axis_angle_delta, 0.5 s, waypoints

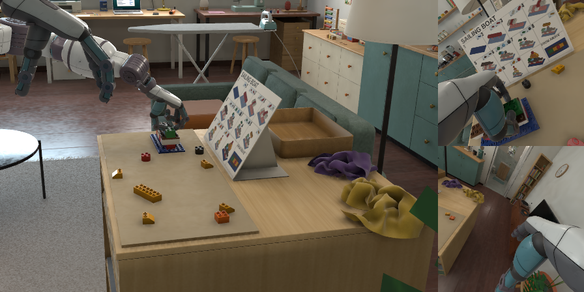R 632 -366 486, -1 0 -100, 100 0 -1, 119, tips 21 -14 152, 30 130 154, 6 130 155. L 711 620 79, 1 -2 -100, -94 -34 0, 13, tips 25 -34 133, 26 -81 136, 9 -55 79. Base. Camera 909 -1314 736, -1 94 -35, 100 2 2

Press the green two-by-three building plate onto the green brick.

right position: 0.0 0.1 0.1; rotation: 0.33 -0.86 -0.38 0.7; thumb: 0.0 0.0 0.0
left position: 0.0 0.0 1.6; rotation: 0.42 0.81 -0.40 0.4; gripper: 2.2; thumb: 0.0 0.6 0.0; index: -0.1 -0.7 0.0; middle: 0.0 0.1 0.4
base: 0.0 0.0 0.0
